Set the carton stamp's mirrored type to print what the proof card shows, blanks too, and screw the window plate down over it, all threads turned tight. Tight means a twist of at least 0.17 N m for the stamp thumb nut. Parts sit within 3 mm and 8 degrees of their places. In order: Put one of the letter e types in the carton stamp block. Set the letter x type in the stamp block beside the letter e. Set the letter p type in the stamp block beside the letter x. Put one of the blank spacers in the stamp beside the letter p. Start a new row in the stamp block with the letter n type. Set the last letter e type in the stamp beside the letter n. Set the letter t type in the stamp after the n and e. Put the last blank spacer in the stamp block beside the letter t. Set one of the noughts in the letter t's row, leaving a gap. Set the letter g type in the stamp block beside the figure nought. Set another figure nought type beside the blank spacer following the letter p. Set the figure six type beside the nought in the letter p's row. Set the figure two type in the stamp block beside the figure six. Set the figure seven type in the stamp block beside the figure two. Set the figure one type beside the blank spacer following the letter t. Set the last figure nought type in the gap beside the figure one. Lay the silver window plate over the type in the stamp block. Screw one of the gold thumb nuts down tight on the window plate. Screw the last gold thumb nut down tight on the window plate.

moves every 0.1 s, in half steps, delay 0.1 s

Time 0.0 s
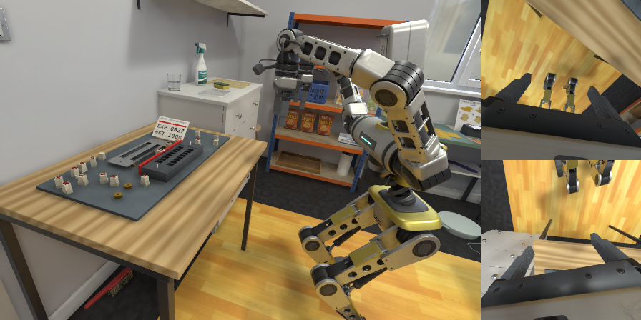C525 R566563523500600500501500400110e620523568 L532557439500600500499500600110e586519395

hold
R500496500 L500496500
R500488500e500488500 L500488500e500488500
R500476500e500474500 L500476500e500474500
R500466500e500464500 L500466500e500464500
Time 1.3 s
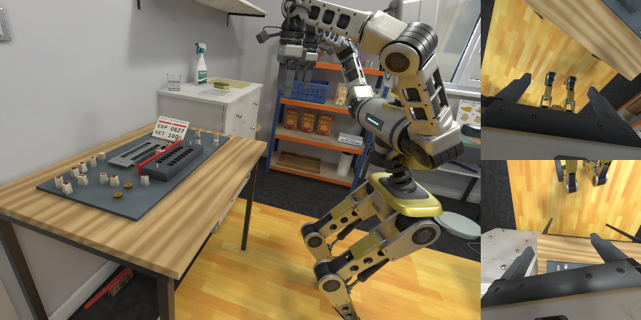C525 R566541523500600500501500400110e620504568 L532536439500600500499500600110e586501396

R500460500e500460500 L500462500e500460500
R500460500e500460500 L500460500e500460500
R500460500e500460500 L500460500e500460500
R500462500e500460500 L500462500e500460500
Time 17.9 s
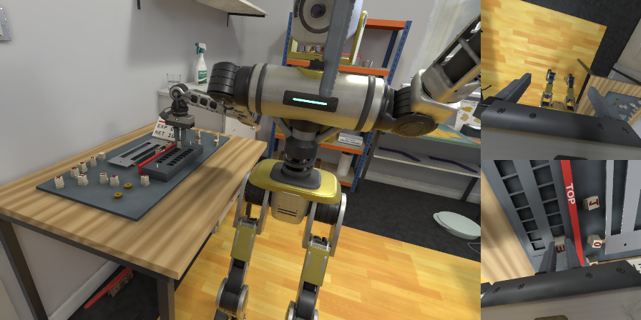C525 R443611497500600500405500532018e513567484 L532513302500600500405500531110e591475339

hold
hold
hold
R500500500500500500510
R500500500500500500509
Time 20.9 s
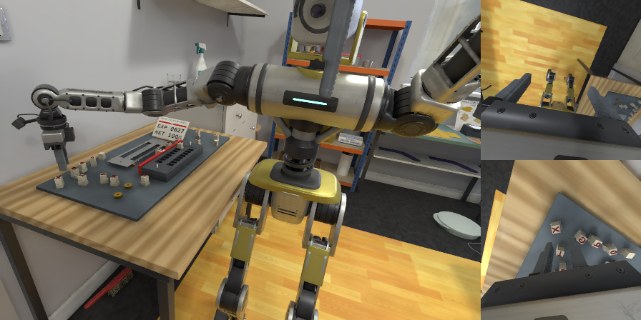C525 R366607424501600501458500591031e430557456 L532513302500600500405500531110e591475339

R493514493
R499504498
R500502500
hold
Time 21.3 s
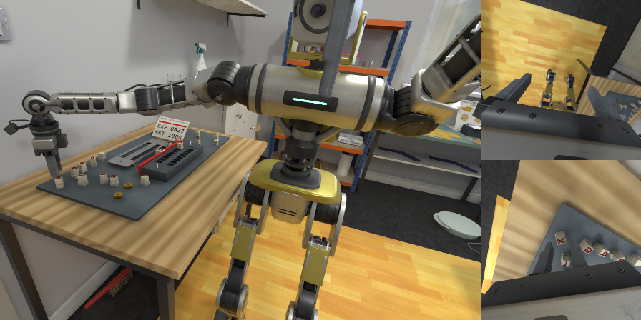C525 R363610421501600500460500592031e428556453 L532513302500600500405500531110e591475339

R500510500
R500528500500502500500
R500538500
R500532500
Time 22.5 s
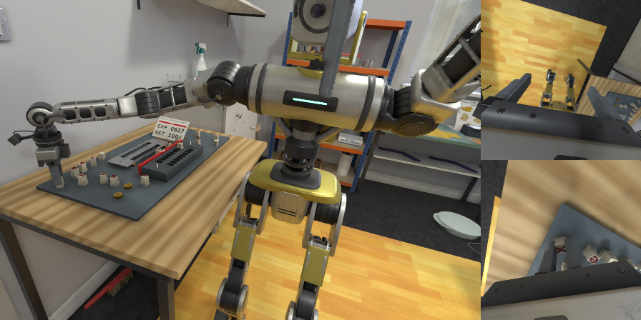C525 R364618421500600500461500592017e428558453 L532513302500600500405500531110e591475339

R501460502500502500500
R506440506500506500500
R517432515499514498500
R535438532499530498500
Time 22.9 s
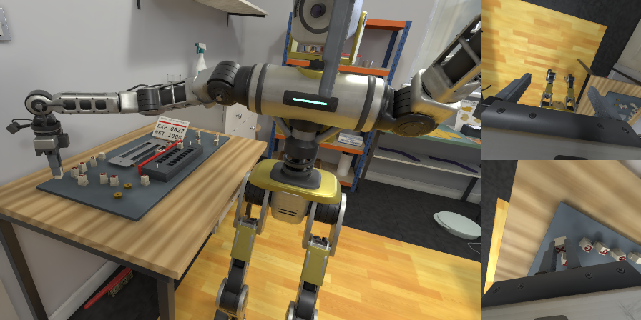C525 R364610422500600500463500593017e429556455 L532513302500600500405500531110e591475339

R556456552502548499500
R575478570502564499500e564534563
R587492581502574499500e579538568
R592500585501578497500e589530568
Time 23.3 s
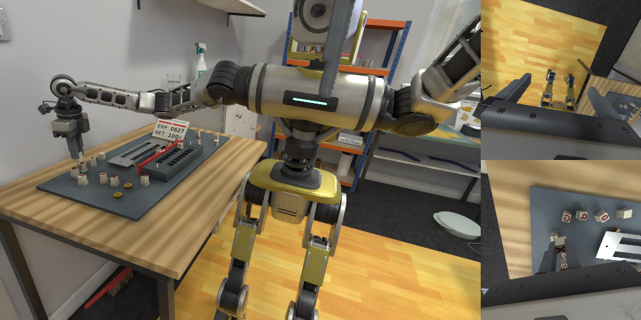C525 R378600434499600500503500600017e438561465 L532513302500600500405500531110e591475339

R594502584499578498500e595528560
R595502586499578498500
R595502586501580497500e602518545
R594502584501580497500e603510540
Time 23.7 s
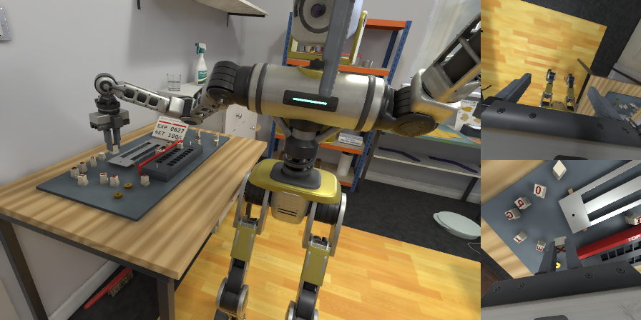C525 R398600453499600500558501581017e459568478 L532513302500600500405500531110e591475339

R594502584501580497500
R595504586499580498500e610506521
R594502584499578498500e610496518
R594500584500578500500
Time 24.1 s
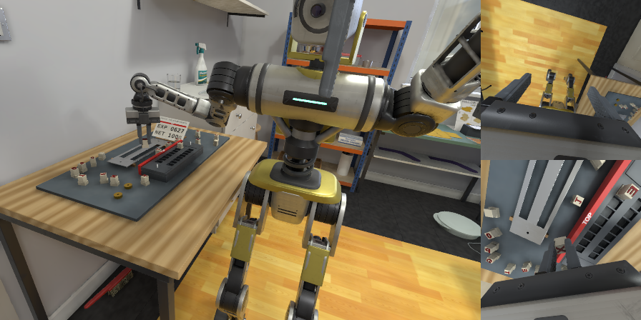C525 R419600472500600500594500534017e482570485 L532513302500600500405500531110e591475339

R588502578502574499500
R578506571501566497500
R561510556499552498500
R542514537500534500500
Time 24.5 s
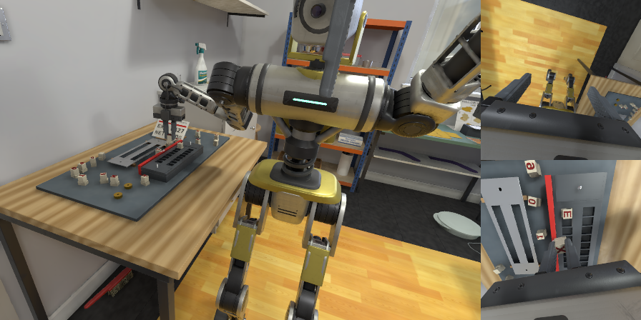C525 R437600488500600500598500481017e502571484 L532513302500600500405500531110e591475339

R523512521502518499500
R508506509502508499500
hold
hold
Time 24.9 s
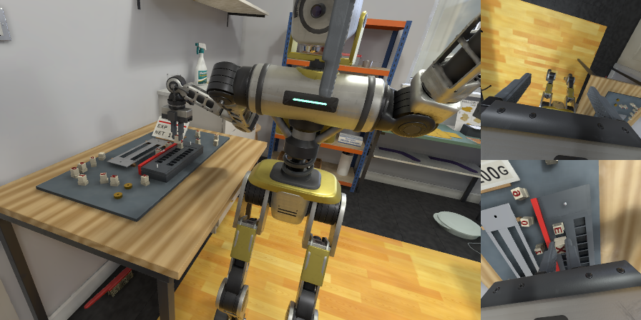C525 R441602492500600500595500469017e508572482 L532513302500600500405500531110e591475339

hold
R500504500
R500510500
R500512500
R498512501
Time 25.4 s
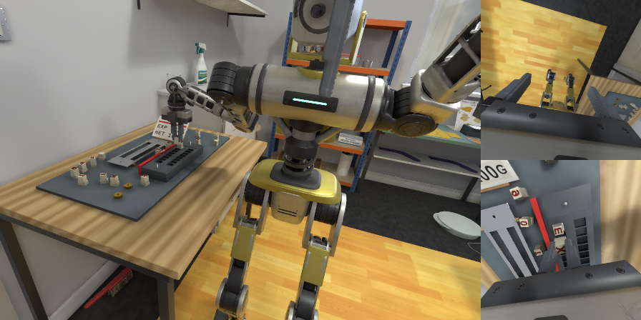C525 R441604492500600500595500469017e508572482 L532513302500600500405500531110e591475339

R499512503
R501512502
R500510500
R499510498
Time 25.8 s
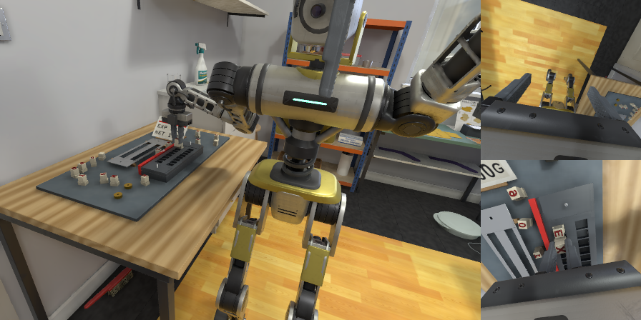C525 R441606493500600500595500469017e509573481 L532513302500600500405500531110e591475339

R500512500
R500512500
R500510500
R500510500
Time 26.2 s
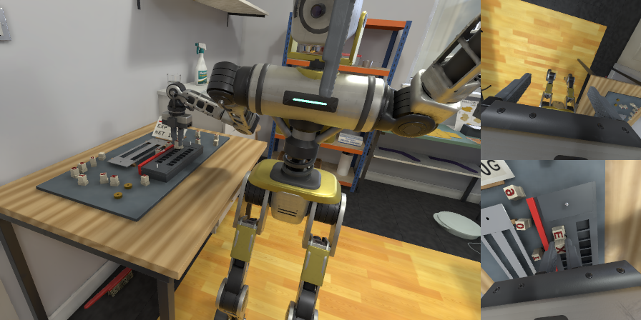C525 R441609492500600500595500469017e509574480 L532513302500600500405500531110e591475339

R500512500
R500512500
R500514500
hold
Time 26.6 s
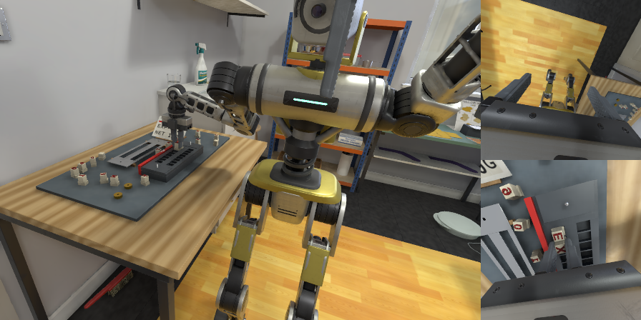C525 R441611492500600500595500469017e509574480 L532513301500600500405500531110e591475339

hold
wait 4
R499500503
Re498504497
hold
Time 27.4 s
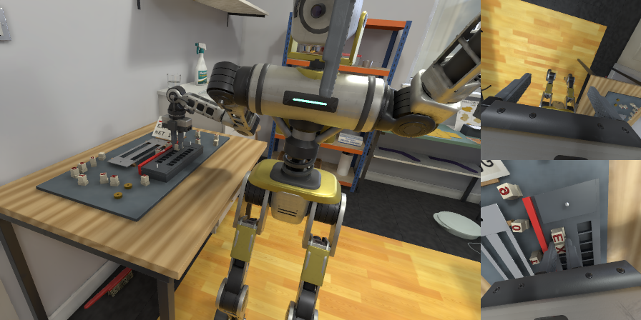C525 R441612492500600500595500469017e510575480 L532513302500600500405500531110e591475339

hold
R499500503500500500510
R499500503500500500509
R500500500
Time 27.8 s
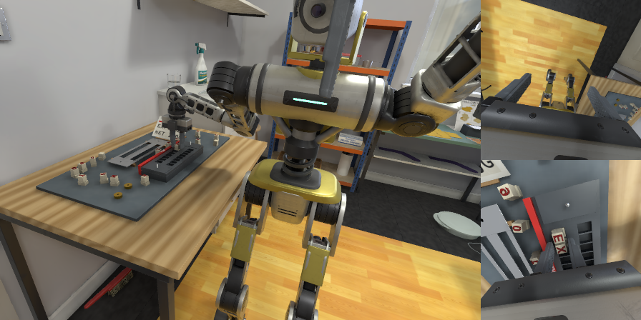C525 R441612493500600500595500469027e509575479 L532513302500600500405500531110e591475339

R501488497
R499472498
R488466493500492500500
R472470483500482500504
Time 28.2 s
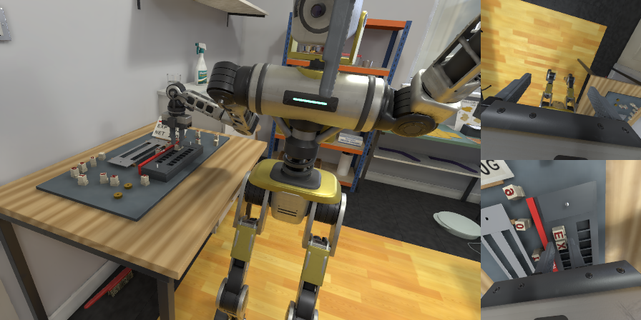C525 R441608492500600500595500469026e509574480 L532513302500600500405500531110e591475339

R447482468500466500500
R423494453500450500500
R405500440500438500500
R395500435500432500500e397490508
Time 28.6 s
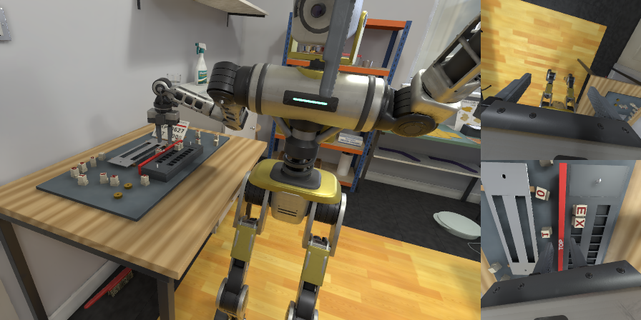C525 R427605484500600500600500499030e498572484 L532513302500600500405500531110e591475339

R394500434500430500500
R393500432498430501500
R391500433498430501500
R391498433499430503500
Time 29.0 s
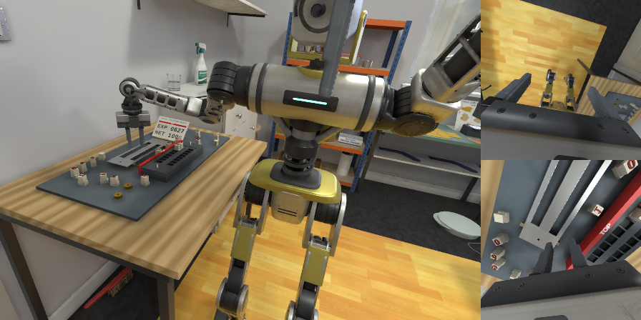C525 R407605471501600500589499545030e475568485 L532513302500600500405500531110e591475339

R392498435499430503500
R394500434498430501500
R401508438500436500500
R411516446501444502500
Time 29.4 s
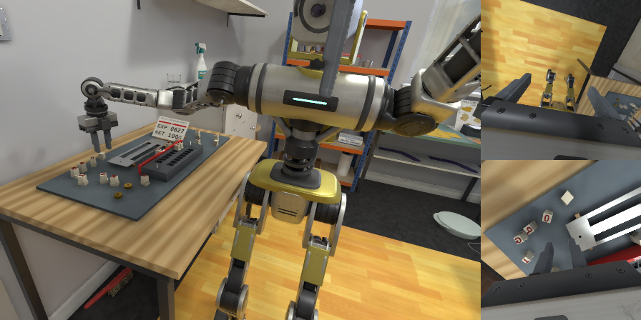C525 R380605455501600500549500587030e451560478 L532513302500600500405500531110e591475339

R433524460499458503500
R456528474498472501500
R480522487498486501500
R492510496
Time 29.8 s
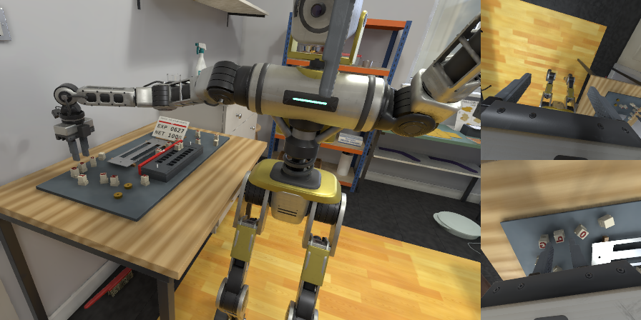C525 R367610447501600500522499598030e437555467 L532513302500600500405500531110e591475339

hold
hold
R501520502
R501538502501502502500
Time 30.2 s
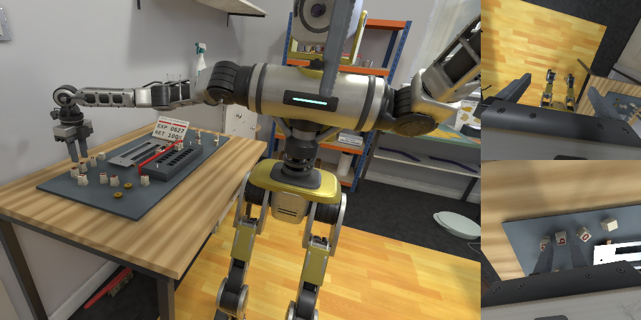C525 R367611447500600500521500598030e436555467 L532513302500600500405500531110e591475339

R500536500
R500524500
R500514500
R500506500498502501483
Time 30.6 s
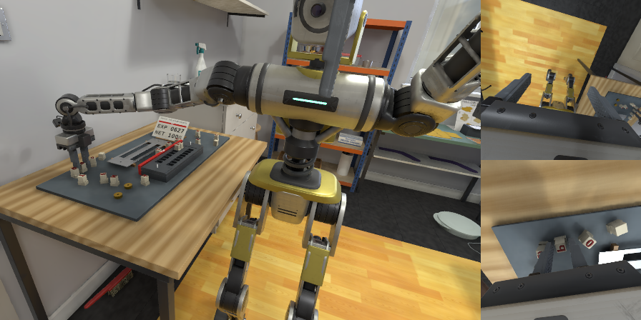C525 R367618447500600501522499597030e436557466 L532513302500600500405500531110e591475339

hold
R500500500500500500500
R500500500
R500498500
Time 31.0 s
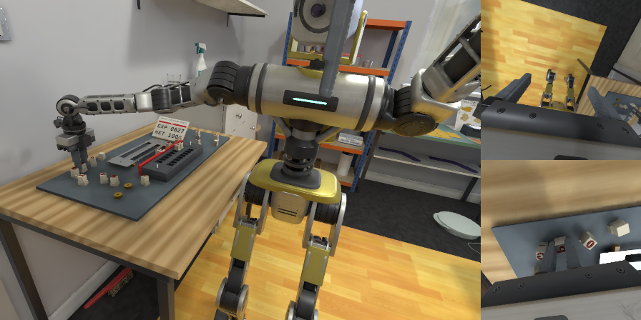C525 R367618447500600500523500597017e437557466 L532513302500600500405500531110e591475339

R500484500
R503466501
R507444503500496500500
R517432511499490498500
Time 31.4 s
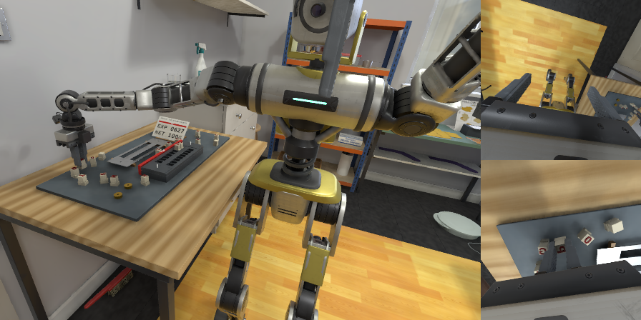C525 R367613447499600500522500597017e437556467 L532513302500600500405500531110e591475339

R539434522501476497500e530508528
R564448535502462499500e552526538
R587472548500450500500e577526555
R605492560499440498500e595516564
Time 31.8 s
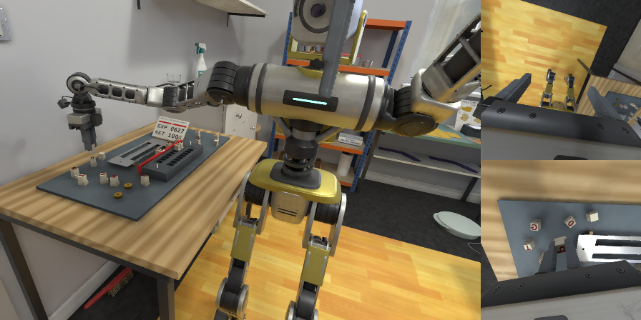C525 R378600453499600500501500600018e444557473 L532513302500600500405500531110e591475339

R614500563499434498500e609508562
R617500564501432497500e614514549
R616502562501430497500e617518535
R616502562499432498500e623506529
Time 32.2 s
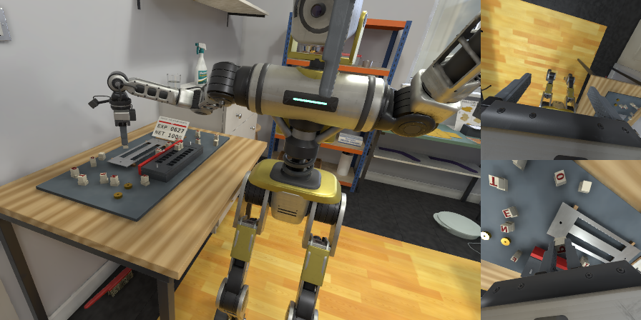C525 R402600467499600500453499588018e467561486 L532513302500600500405500531110e591475339

R614502563499432498500e626498520
R614502563499432498500e622504503
R605504557499438498500e614500494
R590508548500448500500e597492491
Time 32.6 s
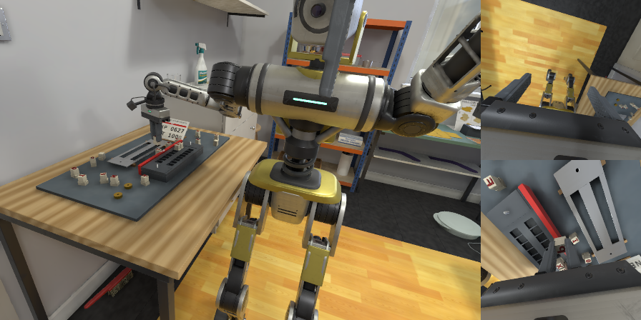C525 R427600480499600500416500554018e494562490 L532513302500600500405500531110e591475339

R564512535502462499500e567504485
R539514520501476497500e536520481
R518512509e514518488
R505506504500498500500
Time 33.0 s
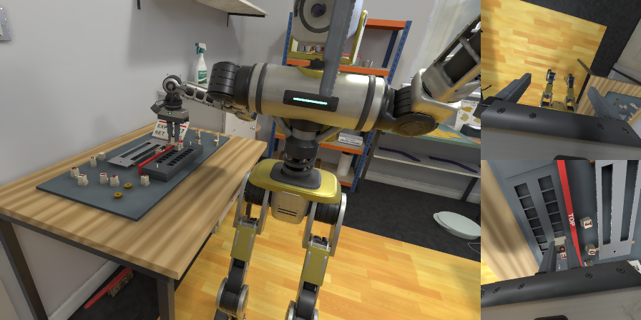C525 R439602487500600500405500532017e509563487 L532513302500600500405500531110e591475339

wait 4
R499500498
hold
hold
hold
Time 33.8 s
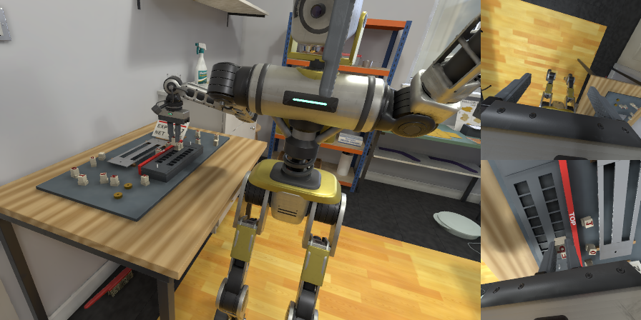C525 R439602487500600500405500532017e510564486 L532513302500600500405500531110e591475339

R500504500
R499508498
R501510497
R502510499
R502512499
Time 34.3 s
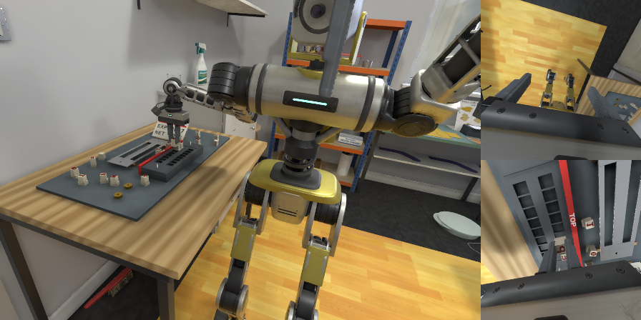C525 R439604487500600500405500532017e510565486 L532513302500600500405500531110e591475339

R499512498
R499512498
R500510500
R500510500
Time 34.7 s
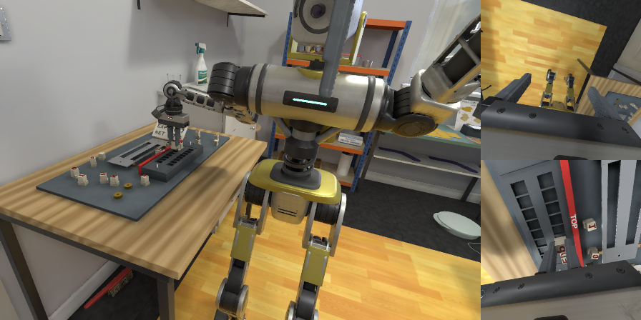C525 R439606486500600500405500532017e510566485 L532513302500600500405500531110e591475339

R500512500
R500512500
R500512500
R500510500
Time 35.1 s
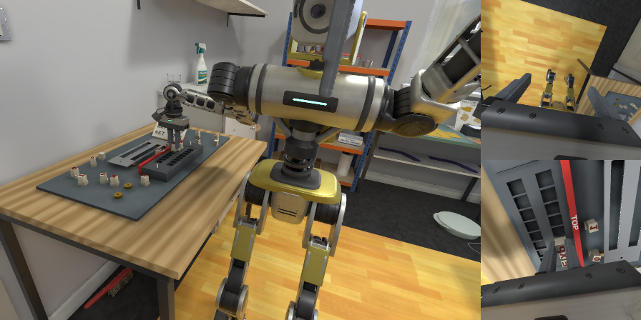C525 R439609486500600500405500532017e510566485 L532513302500600500405500531110e591475339

R500510500
R499514498
R499510498
hold
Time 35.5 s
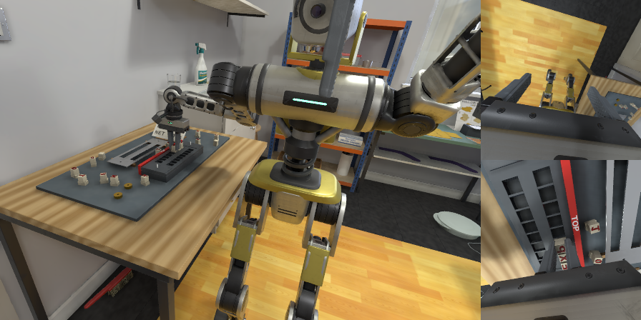C525 R439611487500600500405500532017e511567484 L532513302500600500405500531110e591475339

R502502499
hold
hold
R499500498500498500510
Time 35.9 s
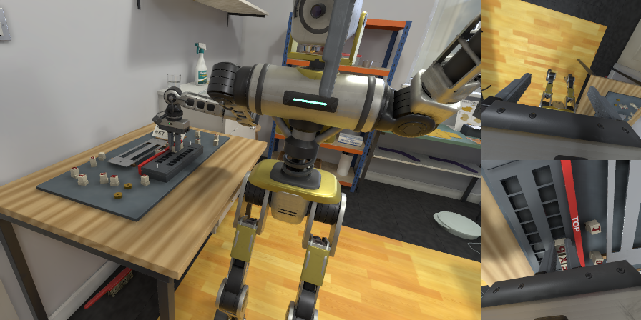C525 R439612487500600500405500532017e511567484 L532513302500600500405500531110e591475339

R499500498500498500509
hold
hold
R501492502
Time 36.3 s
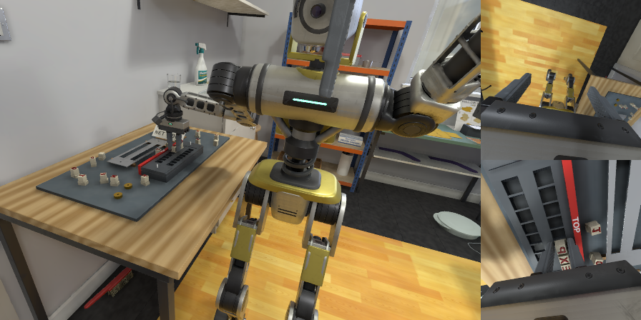C525 R439612486500600500405500531026e511567484 L532513302500600500405500531110e591475339

R500478500
R492468498499506498500
R475468495499514498500e468500509
R451476492500524500504e445508508
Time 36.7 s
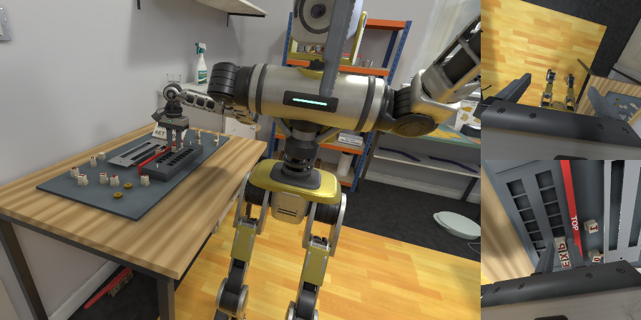C525 R439608486500600500405500533026e510566485 L532513302500600500405500531110e591475339

R423490486500538500500e420514505
R403498480500550500500e397516501
R389502478500558500500e385516493
R381500476501562502500e381510483
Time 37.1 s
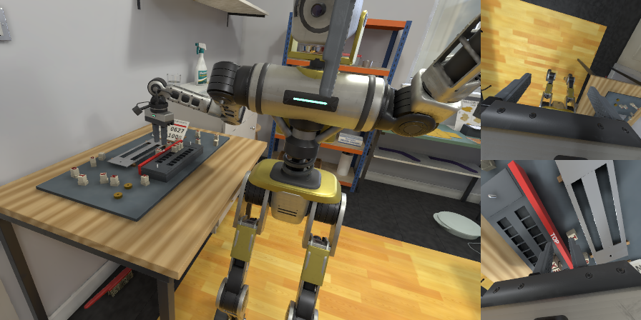C525 R426605484500600500415500552030e493568487 L532513302500600500405500531110e591475339

R379500477501562502500e380504474
R379500477500562500500e381496466
R379500477500562500500e384488459
R386504477503560501500e395482454
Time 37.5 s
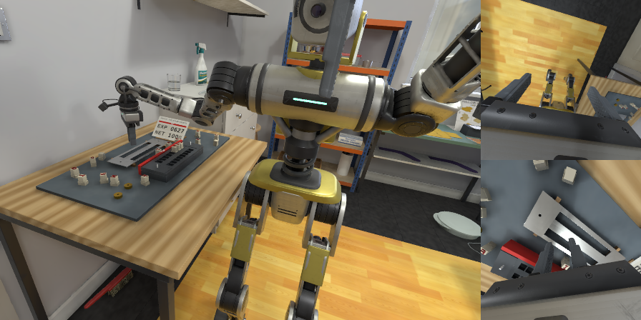C525 R397605478501600499453501588030e466569481 L532513302500600500405500531110e591475339

R400514480503552501500e410480452
R421522485502540503500
R447528492502528503500
R471526495501516502500
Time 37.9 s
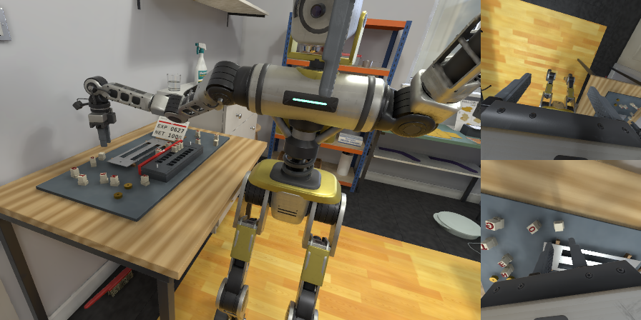C525 R375607473501600500490500599030e446565471 L532513302500600500405500531110e591475339

R487514499
hold
hold
hold
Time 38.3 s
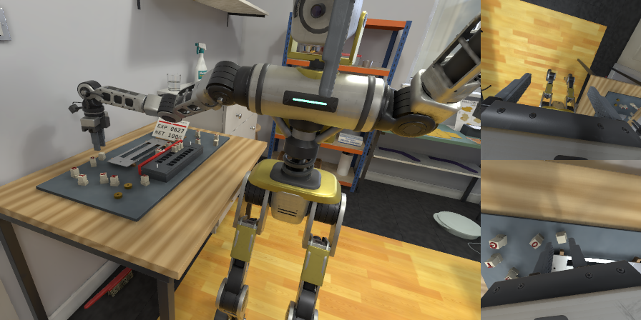C525 R371611473500600500497500600030e442564468 L532513302500600500405500531110e591475339

hold
R501520502500502500500
R501538502
R502538499
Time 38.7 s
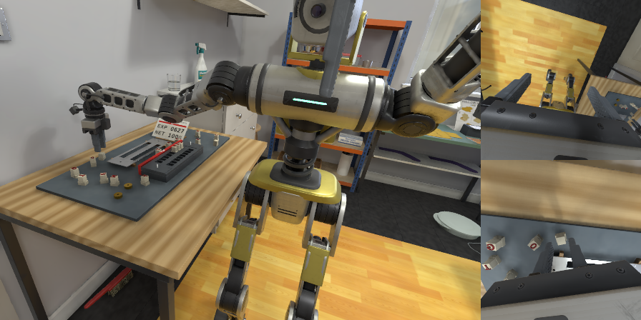C525 R371614473500600500498500600030e443564468 L532513302500600500405500531110e591475339

R500526500
R500514500
R500506500500500500483
hold
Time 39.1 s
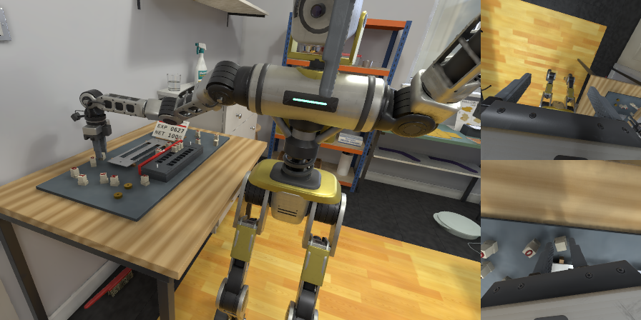C525 R371619473500600500498500600030e443566468 L532513302500600500405500531110e591475339

hold
hold
R500496500
R500484500
R502468499
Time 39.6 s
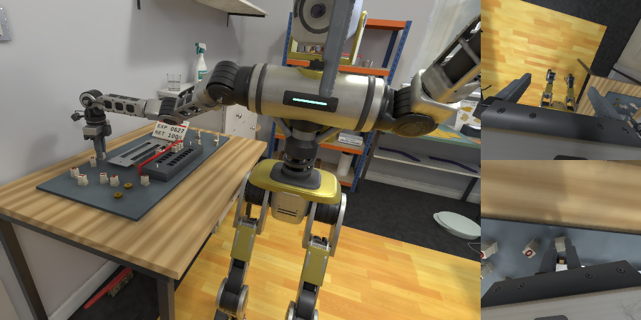C525 R371618473500600500498500600017e443566468 L532513302500600500405500531110e591475339

R507446500500498500500
R517432503500492500500e511490517
R542434506500478500500e530500528
R569448510500462500500e555510540
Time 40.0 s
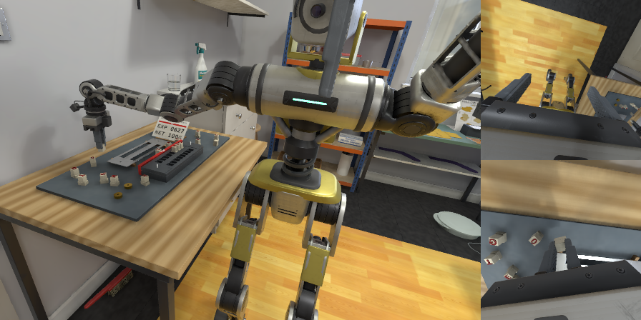C525 R373607473500600500495500600017e444564470 L532513302500600500405500531110e591475339

R598470514499448498500e581520547
R618490515499438498500e603524547
R626500517499432498500e615520544
R629502517499430498500e621510537
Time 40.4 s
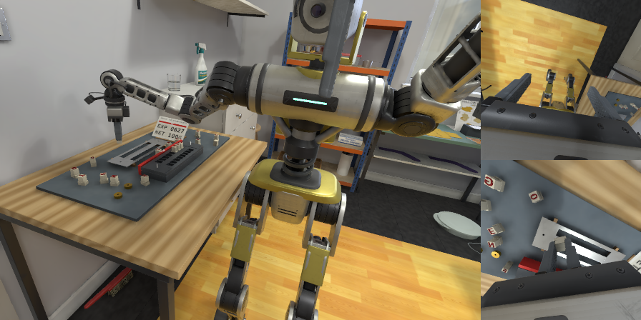C525 R393600476499600500460499592017e462568480 L532513302500600500405500531110e591475339

R631502516501430497500e624502528
R628502516501432497500e626494520
R617504514499438498500e616490509
R600506513499446498500e603488499
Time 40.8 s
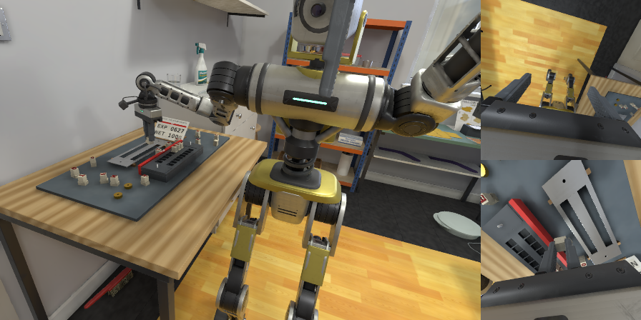C525 R417600479499600501423499564017e489569486 L532513302500600500405500531110e591475339

R570512508499462498500
R544516505499476498500
R520512501499488498500
hold
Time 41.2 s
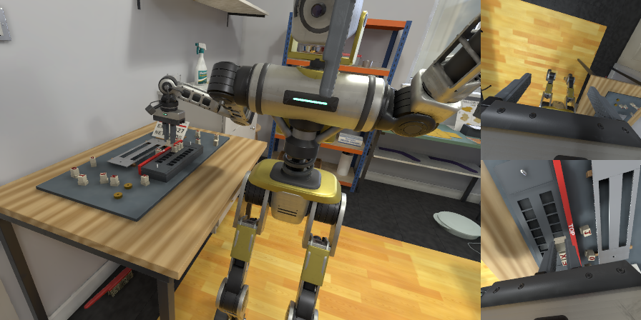C525 R437602481499600500405499533017e506567485 L532513302500600500405500531110e591475339

hold
R500500500
R500504500
R500510500
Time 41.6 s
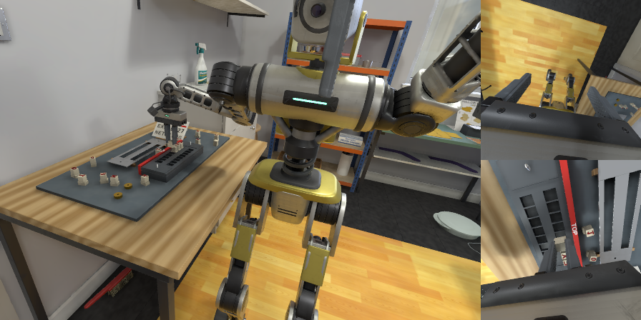C525 R438603481500600500405500531017e507567485 L532513302500600500405500531110e591475339

R502512499
R502512499500498500500
R502512499
R500512500
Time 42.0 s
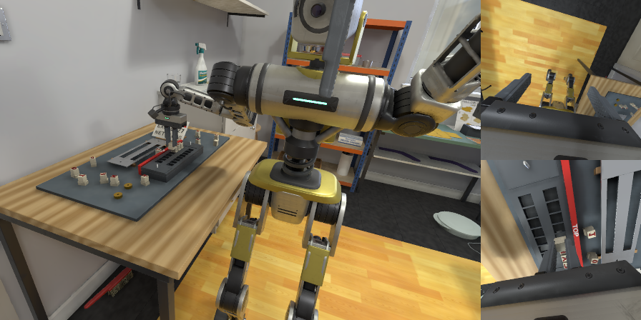C525 R438605481500600500405500530017e508568485 L532513302500600500405500531110e591475339

R500510500
R500510500
R500512500
R500512500
